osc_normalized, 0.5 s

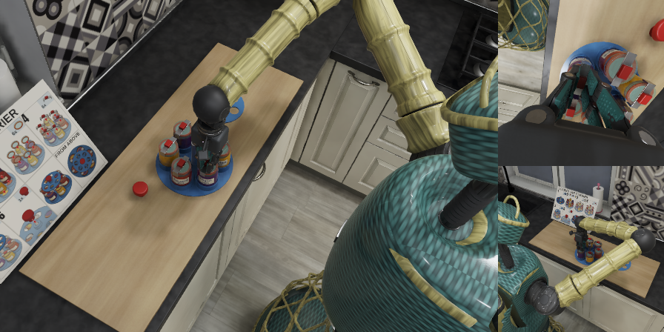R 593 -15 1038, 0 0 -100, 100 9 0, 15. Base. Camera 234 544 2036, 22 -51 -83, -84 -54 11

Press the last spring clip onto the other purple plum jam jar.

[0.003, -0.003, -0.023, 0.001, 0.001, -0.014, 0.46, 0.000, 0.000, 0.000]
